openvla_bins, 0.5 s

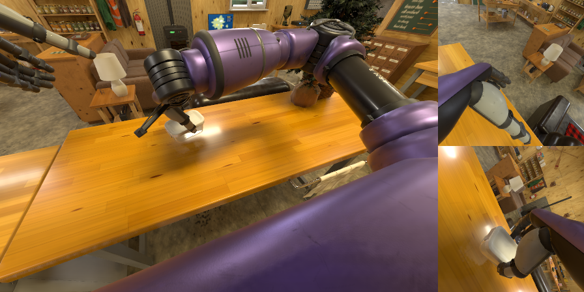R -154 -114 642, 22 37 90, -64 -64 42, 64, tips 26 18 218, 27 137 219, 12 79 110, -17 75 98, -39 73 89. L -493 -267 465, 29 -1 96, 95 -11 -29, 168, tips 26 19 216, 37 -182 218, 7 -183 219, -22 -184 213, -49 -181 180. Camera 470, 1 -70 -72

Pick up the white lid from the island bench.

129 121 137 124 126 130 74 128 128 128 128 128 128 128 128 128 128 128 128 128 128 128 128 128 128 128 128 128 255 128 128 128 128 128 128 128 128 128 128 128 128 128 128 128
